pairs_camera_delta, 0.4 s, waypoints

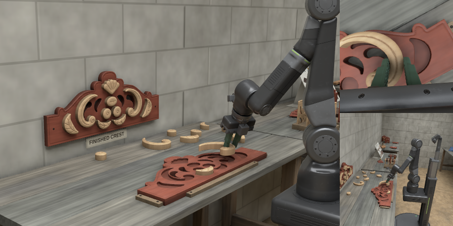R 219 113 1668, -19 80 57, 90 -9 43, 26. Base. Camera 533, 1 -98 -21

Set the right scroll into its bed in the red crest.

position x=+0 y=+18 z=+5 rotation rx=+0.0 ry=+0.0 rz=+0.1 grip=-25 | base forward=+0 left=+0 turn_left=+0.0
